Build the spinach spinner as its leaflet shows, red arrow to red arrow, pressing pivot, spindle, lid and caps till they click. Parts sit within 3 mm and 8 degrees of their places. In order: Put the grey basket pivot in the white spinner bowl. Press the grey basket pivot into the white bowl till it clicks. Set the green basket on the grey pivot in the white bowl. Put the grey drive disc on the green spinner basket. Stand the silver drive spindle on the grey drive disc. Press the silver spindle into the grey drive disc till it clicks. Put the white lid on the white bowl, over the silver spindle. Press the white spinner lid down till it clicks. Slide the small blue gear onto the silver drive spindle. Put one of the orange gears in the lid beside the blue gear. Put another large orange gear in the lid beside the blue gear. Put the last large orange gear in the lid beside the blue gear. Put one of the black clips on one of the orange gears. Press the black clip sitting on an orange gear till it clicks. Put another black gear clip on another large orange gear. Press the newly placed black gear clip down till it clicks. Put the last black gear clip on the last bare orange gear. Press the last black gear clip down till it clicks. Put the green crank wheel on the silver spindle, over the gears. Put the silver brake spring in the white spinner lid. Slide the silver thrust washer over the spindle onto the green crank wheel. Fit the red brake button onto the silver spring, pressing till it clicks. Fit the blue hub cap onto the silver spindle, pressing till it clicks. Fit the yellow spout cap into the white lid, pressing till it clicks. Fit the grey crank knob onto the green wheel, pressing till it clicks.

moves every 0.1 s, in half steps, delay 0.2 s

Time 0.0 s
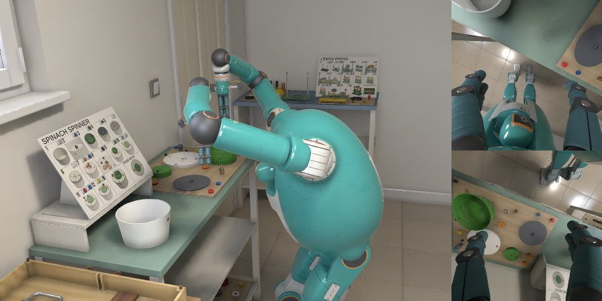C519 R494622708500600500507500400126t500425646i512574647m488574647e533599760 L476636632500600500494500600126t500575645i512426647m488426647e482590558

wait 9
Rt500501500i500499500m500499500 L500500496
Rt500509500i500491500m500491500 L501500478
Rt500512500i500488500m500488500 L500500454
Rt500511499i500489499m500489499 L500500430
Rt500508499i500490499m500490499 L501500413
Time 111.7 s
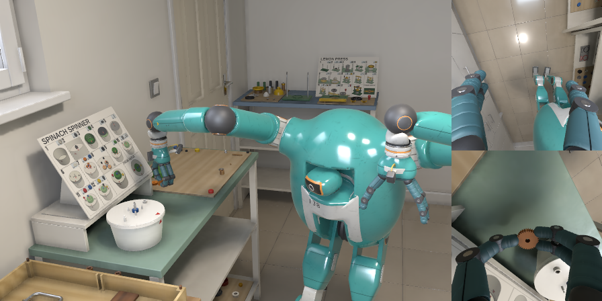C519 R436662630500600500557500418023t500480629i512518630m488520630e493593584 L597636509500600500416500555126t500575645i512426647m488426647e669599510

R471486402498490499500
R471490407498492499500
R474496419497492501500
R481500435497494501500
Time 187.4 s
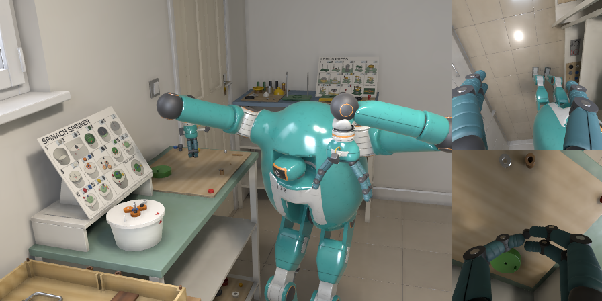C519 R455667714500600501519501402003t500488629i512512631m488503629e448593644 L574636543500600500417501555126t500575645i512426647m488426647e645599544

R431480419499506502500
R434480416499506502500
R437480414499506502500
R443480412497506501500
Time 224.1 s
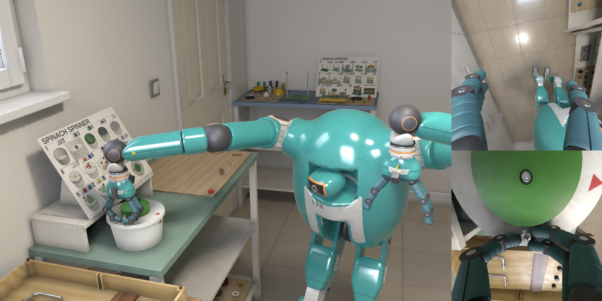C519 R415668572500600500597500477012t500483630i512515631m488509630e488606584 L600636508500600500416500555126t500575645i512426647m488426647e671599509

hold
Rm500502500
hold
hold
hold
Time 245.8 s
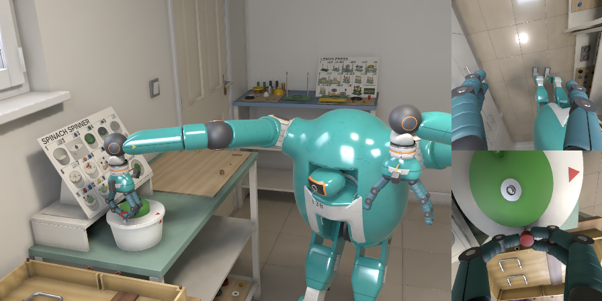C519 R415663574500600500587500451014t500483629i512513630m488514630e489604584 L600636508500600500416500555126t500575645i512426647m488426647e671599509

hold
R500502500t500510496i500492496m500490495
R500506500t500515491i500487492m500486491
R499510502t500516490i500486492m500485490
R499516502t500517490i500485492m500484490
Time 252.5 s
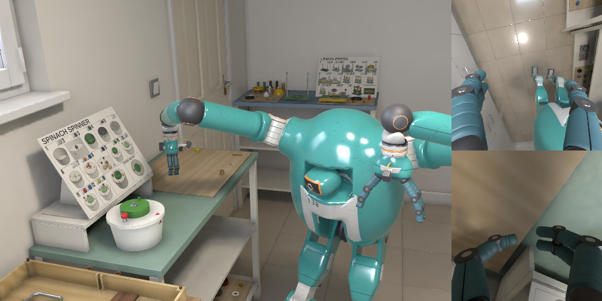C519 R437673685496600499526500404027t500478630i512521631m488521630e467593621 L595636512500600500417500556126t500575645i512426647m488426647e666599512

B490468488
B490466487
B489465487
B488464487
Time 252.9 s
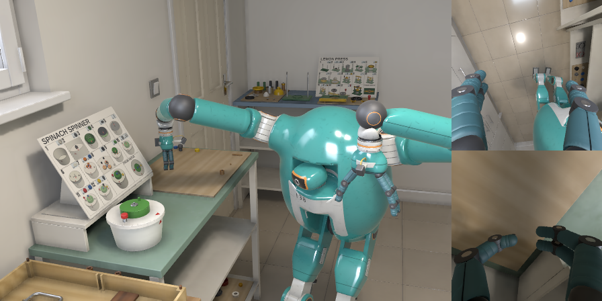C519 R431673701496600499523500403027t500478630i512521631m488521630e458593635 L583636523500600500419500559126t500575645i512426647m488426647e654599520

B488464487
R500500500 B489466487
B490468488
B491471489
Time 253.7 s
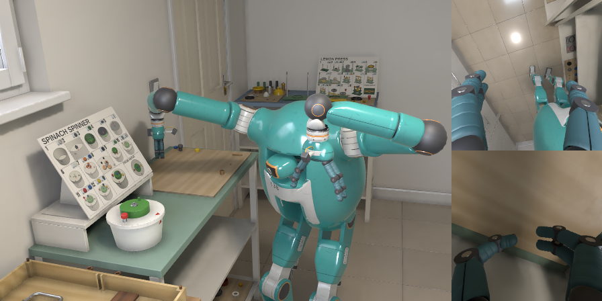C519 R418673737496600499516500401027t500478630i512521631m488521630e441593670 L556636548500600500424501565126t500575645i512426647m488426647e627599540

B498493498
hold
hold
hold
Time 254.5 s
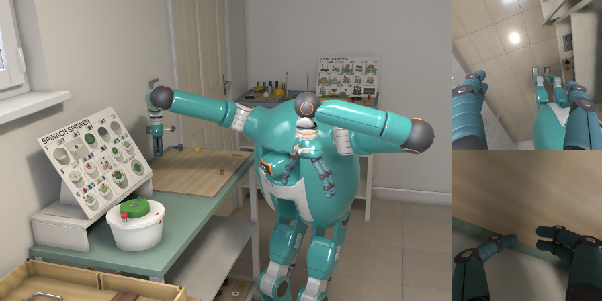C519 R416673744496600499514500401027t500478630i512521631m488521630e438593677 L551636553500600500425500566126t500575645i512426647m488426647e622599545

R512502568499512502500
R511502584499516502500
R515502594500518500500
R519502596502518501500
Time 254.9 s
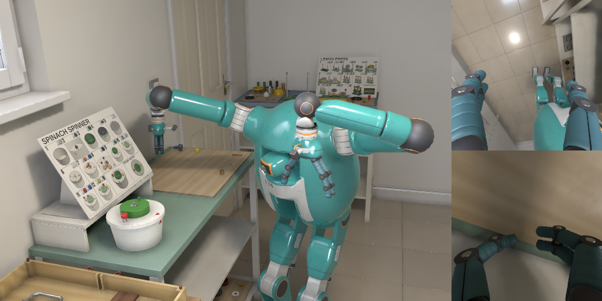C519 R417673753496600499509500400027t500478630i512521631m488521630e436594685 L551636553500600500425500566126t500575645i512426647m488426647e622599545

R518502598501518503500
R518502598501518503500
R518502598501520503500
R517504597501518503500
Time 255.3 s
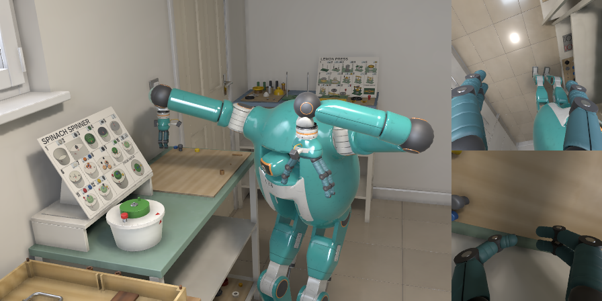C519 R421674774495600500495500400027t500478630i512521631m488521630e434597704 L551636554500600500425500566126t500575645i512426647m488426647e622599545

R512510597501518503500
R510514596501518503500
R508520591502518501500
R506528581502516501500
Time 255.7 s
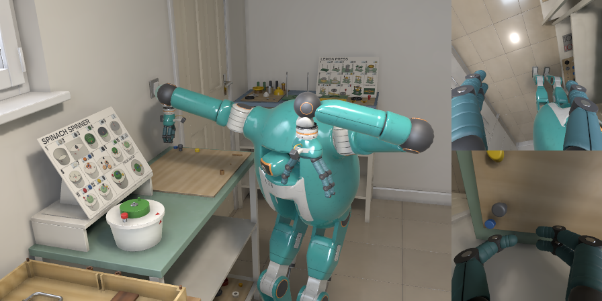C519 R424675796494600501481500402027t500478630i512521631m488521630e439600724 L551636554500600500425500566126t500575645i512426647m488426647e622599545

R502532560501514503500
R500530539501510503500
R498518519
hold
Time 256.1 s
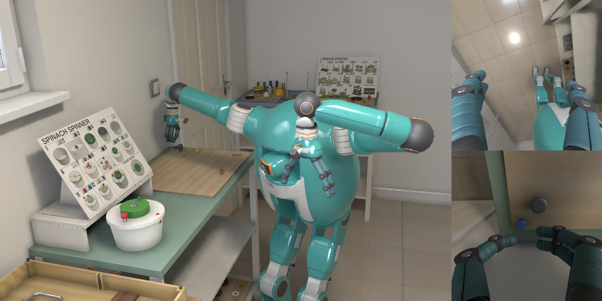C519 R425680812494600502470500405027t500477630i512521631m488521630e448604743 L551636554500600500425500566126t500575645i512426647m488426647e622599545

hold
R500500500
hold
R502502501
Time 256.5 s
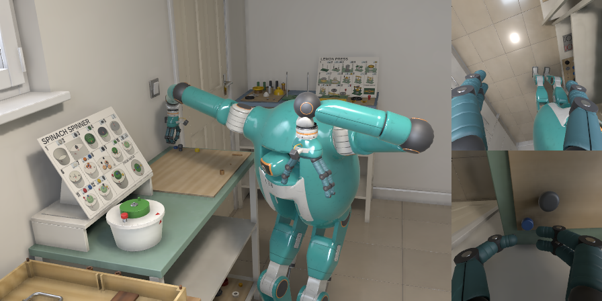C519 R425683816493600502467500405027t500477630i512521631m488521630e451604746 L551636554500600500425500566126t500575645i512426647m488426647e622599545

R507516494
R511530490
R508534492
R503532497
R500522500
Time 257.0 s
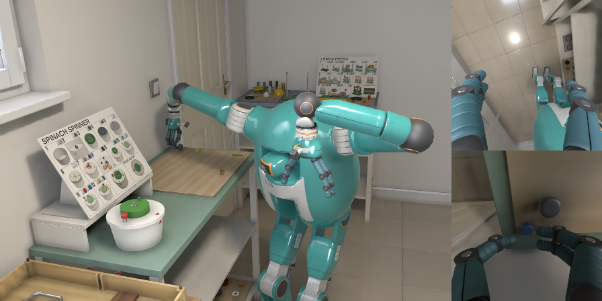C519 R426686815493600502467500405027t500477630i512521631m488521630e450604746 L551636554500600500425500566126t500575645i512426647m488426647e622599545

hold
hold
R500500500t500506500i500496500m500496500
Ri500495500m500495500
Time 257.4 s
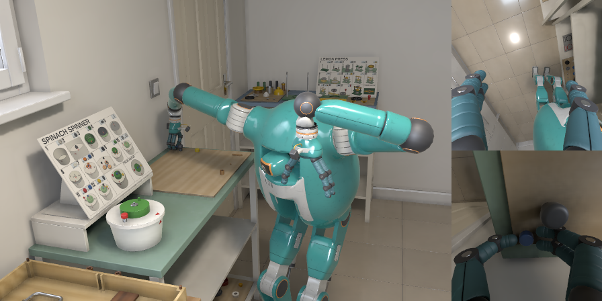C519 R427691815493600502467500405027t500477630i512521630m488521630e451605747 L551636554500600500425500566126t500575645i512426647m488426647e622599545

Rt500506500i500495500m500495500
Ri500495500m500495500
Rt500497500i500495500m500499500
Ri500495500
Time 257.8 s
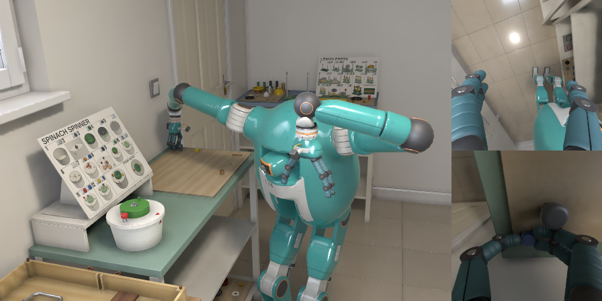C519 R427691815493600502467500405018t500483630i512517630m488517631e451605747 L551636554500600500425500566126t500575645i512426647m488426647e622599545

Rt500500499i500500499m500499499
Rt500504498i500499499m500497499
Rt500505498i500499499m500496499
Rt500503499m500497499
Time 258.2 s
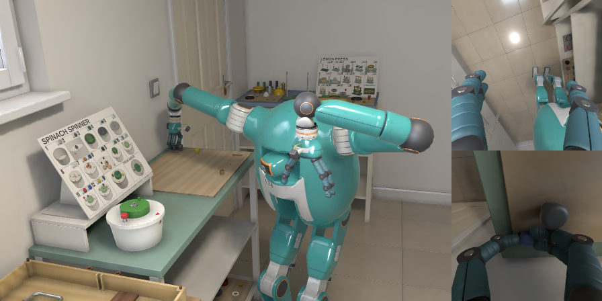C519 R427691815493600502467500405017t500481629i512513630m488516630e451605747 L551636554500600500425500566126t500575645i512426647m488426647e622599545

hold
Rt500503499i500497499m500497499
Rt500504499m500496499
Rm500496498
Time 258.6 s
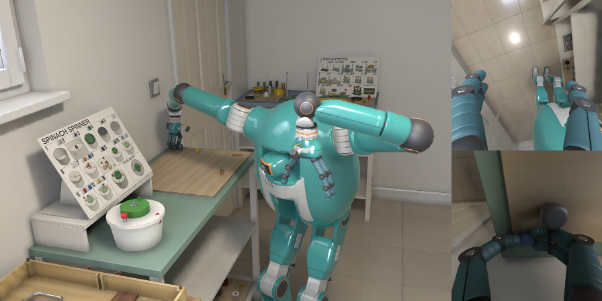C519 R427691815493600502467500405015t500483629i512513630m488515630e451605747 L551636554500600500425500566126t500575645i512426647m488426647e622599545

Ri500496498m500495498
Rt500504498
R501502498
hold
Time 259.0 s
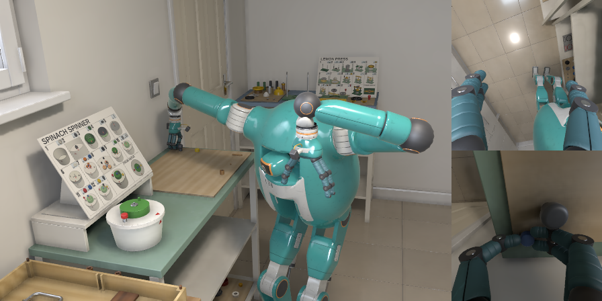C519 R427691815493600502467500405014t500483629i512513630m488515631e451605747 L551636554500600500425500566126t500575645i512426647m488426647e622599545

hold
Rt500505498
Rt500506498i500496498
R502490501t500506497i500495497m500494497
R500472500
R500454485t500505498i500496498
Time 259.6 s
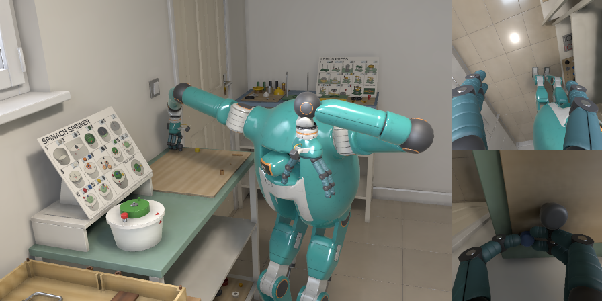C519 R427691814493600502467500405014t500483629i512513630m488515631e451605747 L551636554500600500425500566126t500575645i512426647m488426647e622599545

R500442461500496500500t500504498m500495498
R500438435500490500500
R500442415501488498500t500505498
R500448406501488498500i500495498m500494497
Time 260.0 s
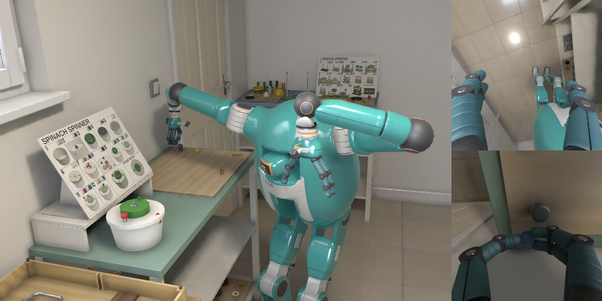C519 R427682810493600502468500405014t500483629i512513630m488515631e446603739 L551636554500600500425500566126t500575645i512426647m488426647e622599545

R500452402498488499500t500506497i500495497
R500456400498490499500
R500458400498490499500
R499462397498488499500
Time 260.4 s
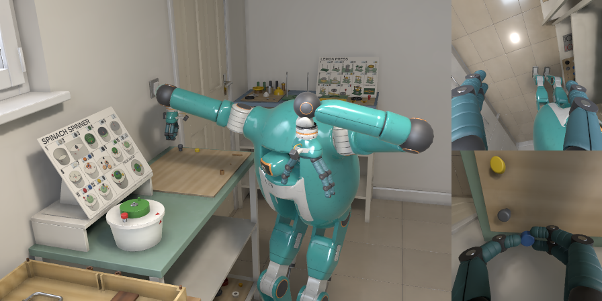C519 R427670790493600502477500403014t500483629i512513630m488515631e436600717 L551636554500600500425501566126t500575645i512426647m488426647e622599545

R498466394498488499500
R496470394499488497500
R496472394499488497500
R496474394498488499500
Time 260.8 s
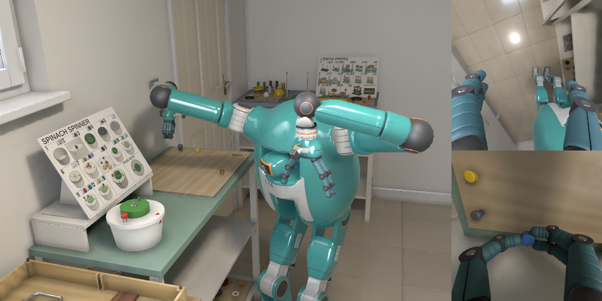C519 R427662771492600502484501401014t500483629i512513630m488515631e434596693 L551636554500600500425501566126t500575645i512426647m488426647e622599545

R497478392498488499500
R496480394498490499500
R495482393498490499500
R495482391498488499500t500505498
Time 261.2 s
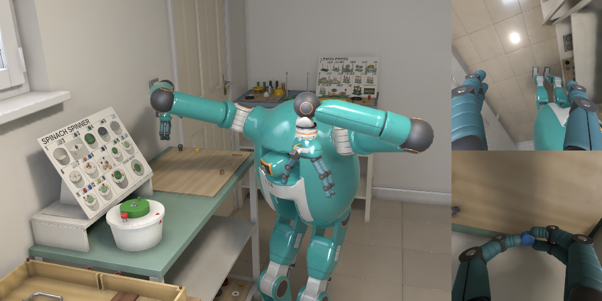C519 R427656744492600501495501400014t500483629i512513630m488515631e439595670 L551636554500600500425501566126t500575645i512426647m488426647e622599545

R495484391498488499500t500504499i500496498m500495497
R495486391498488499500e566500415
R495488393498488499500
R493490392498490499500
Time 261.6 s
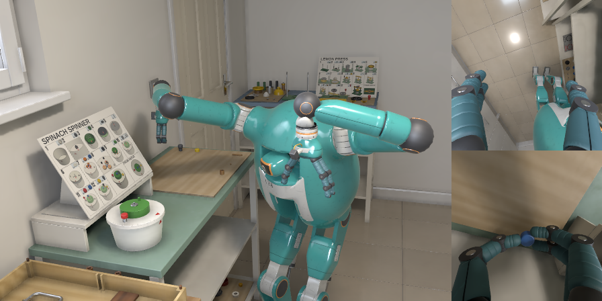C519 R426652723492600500502500400014t500483629i512513630m488515631e450595649 L551636554500600500425501566126t500575645i512426647m488426647e622599545

R494492390498490499500
R494492390498488499500
R494492390500488500500
R494494390499488502500
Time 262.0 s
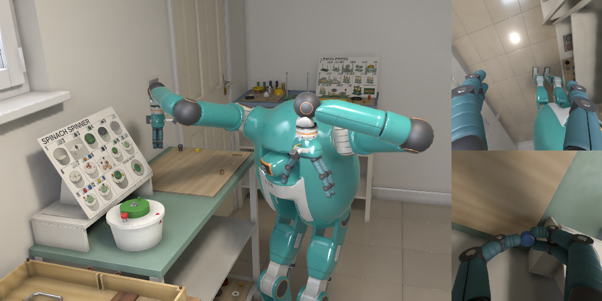C519 R425649697493600499511500401014t500483630i512513630m488515631e465598633 L551636554500600500425501566126t500575645i512426647m488426647e622599545

R494496390497488501500
R494498390498488499500e560512472
R494498390498488499500
R492498389497488501500
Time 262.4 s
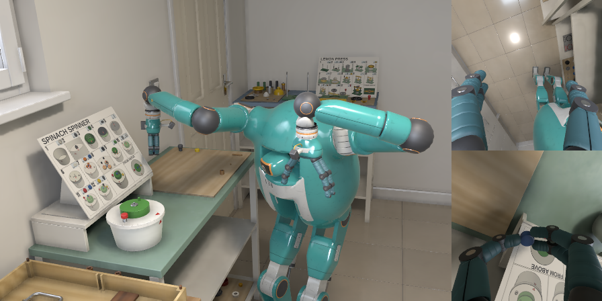C519 R424648672493600499520501402014t500483630i512513630m488515631e481603623 L551636554500600500425500566126t500575645i512426647m488426647e622599545

R492500389497488501500
R494504390498490499500t500505498
R494504390500490500500i500496497m500494497
R494504388497488501500i500495497e527506494
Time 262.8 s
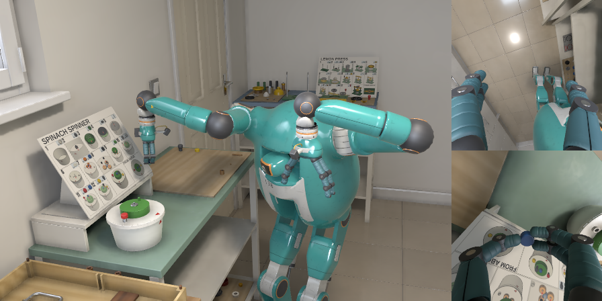C519 R423648648493600498529500404014t500483630i512513630m488515631e492607618 L551636554500600500425500566126t500575645i512426647m488426647e622599545

R494504388497488501500t500506497
R494504390497488501500
R494510390498488499500
R493510392497488501500
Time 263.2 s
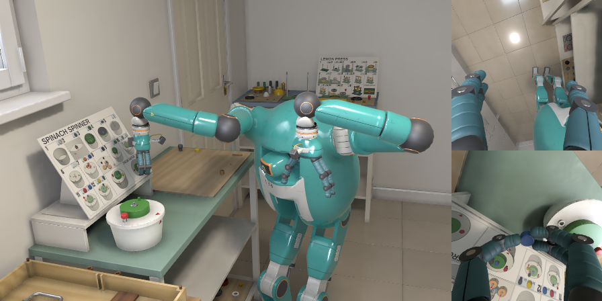C519 R422649624493600498537501407014t500483630i512513630m488515631e497609617 L551636554500600500425500566126t500575645i512426647m488426647e622599545

R493512396497490501500
R495514411497490501500
R496512430497492501500
R496508455
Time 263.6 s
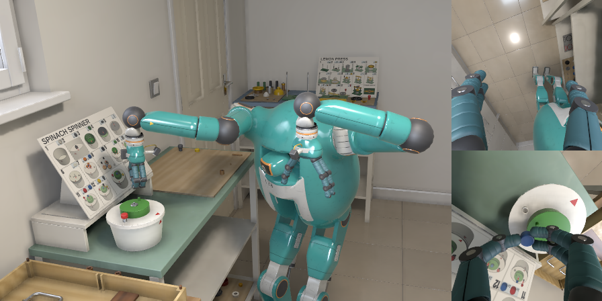C519 R421651600494600498544501410014t500483630i512513630m488515631e495611617 L551636554500600500425500566126t500575645i512426647m488426647e622599545

R497504481498498499500t500505498
Rt500504499i500496498m500495498
hold
hold
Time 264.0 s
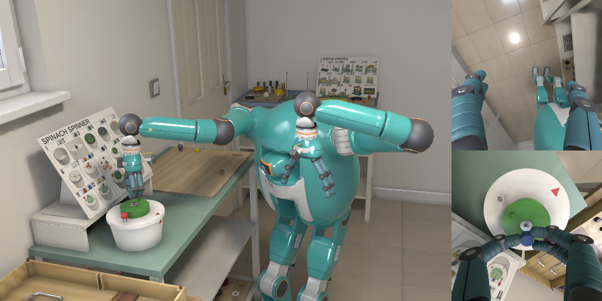C519 R421653590494600497548500412014t500483630i512513630m488515631e491611618 L551636554500600500425500566126t500575645i512426647m488426647e622599545

R501510503t500504498m500495497
R502518505
R503520503
R502516501
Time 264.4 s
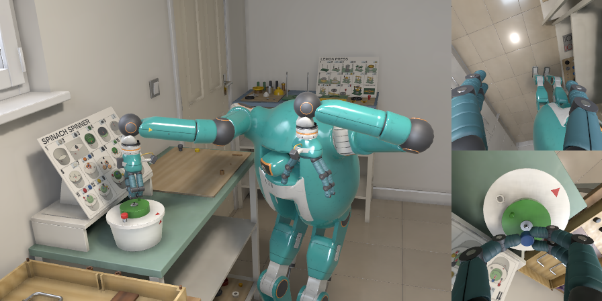C519 R421654590494600496548500412014t500483630i512513630m488515631e492612617 L551636554500600500425500566126t500575645i512426647m488426647e622599545

R500514500
R500512500
R500512500
R500512500
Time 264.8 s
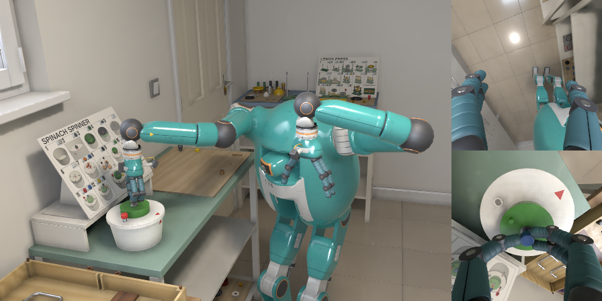C519 R421658591494600496548500412014t500483630i512513630m488515631e493614617 L551636554500600500425500566126t500575645i512426647m488426647e622599545

R500508500
R500504500
hold
hold
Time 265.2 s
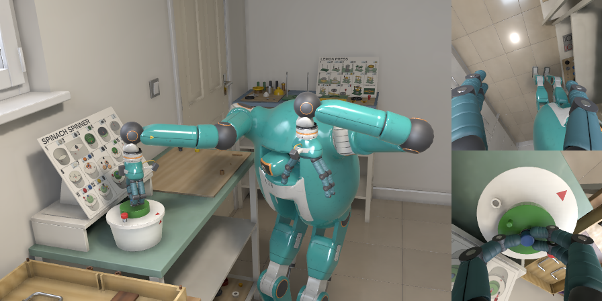C519 R421660591494600496548500412014t500483630i512513630m488515631e493615617 L551636554500600500425500566126t500575645i512426647m488426647e622599545

R499502502t500505498i500495497m500494497
R499506502t500509495i500492495m500491495
R500510500t500512493i500490494m500489493
R500516500502500501500t500514492i500488493m500487493
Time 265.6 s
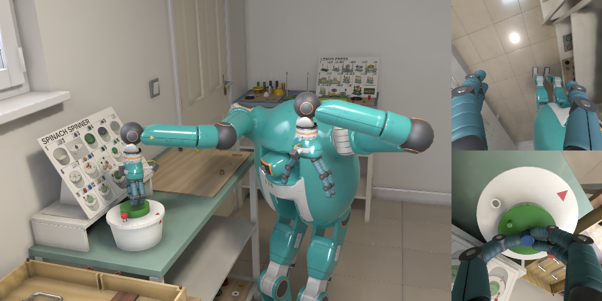C519 R421660591494600496548500412014t500483630i512513630m488515631e493615617 L551636554500600500425500566126t500575645i512426647m488426647e622599545

R500522500t500516491i500487493m500486492
R499526502t500517490i500486492m500484491
R499528502
Rt500518488i500486493m500485492
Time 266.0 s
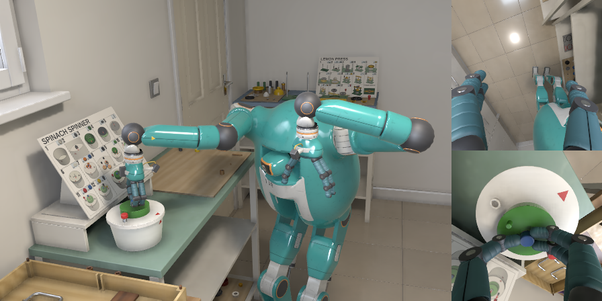C519 R421661591493600496548500412014t500483629i512513629m488515630e494616617 L551636554500600500425500566126t500575645i512426647m488426647e622599545

Rt500518489m500485493
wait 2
R497514501
R497502501t500514492i500490496m500489495
R497502501t500505498i500496499m500496499
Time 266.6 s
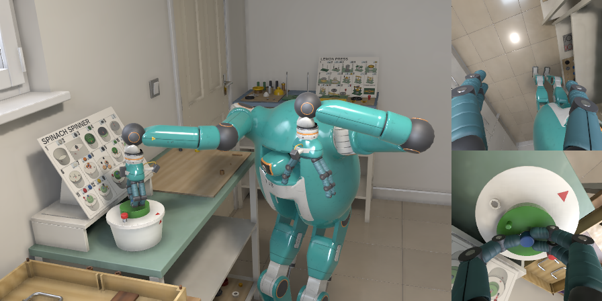C519 R421661590493600496548500412014t500483629i512513629m488515629e494616617 L551636554500600500425500566126t500575645i512426647m488426647e622599545

R499502502t500499500i500501500m500501500
Rt500497500i500502500m500502500
hold
hold
